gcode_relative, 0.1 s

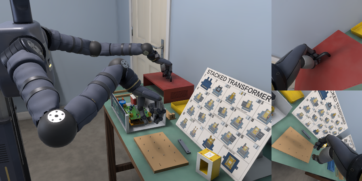R 480 -329 972, 0 -30 -96, 100 0 0, 21, tips 15 29 125, 23 64 126, 6 65 125, -10 40 66, -21 39 60. L 766 263 922, 13 2 -99, -99 -11 -13, 0, tips 16 -46 123, 23 -52 125, 5 -48 125, -13 -50 123, -28 -61 109. Base. Camera 244 -1077 1397, 22 90 -37, 97 -24 -2

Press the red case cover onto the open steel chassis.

T1 G91 G1 X0.0 Y0.0 Z0.0 A0.0 B0.0 C0.0 S21.0
T2 G91 G1 X-0.2 Y0.0 Z5.9
T2 M100 (ring) 0.7 2.9 -2.0
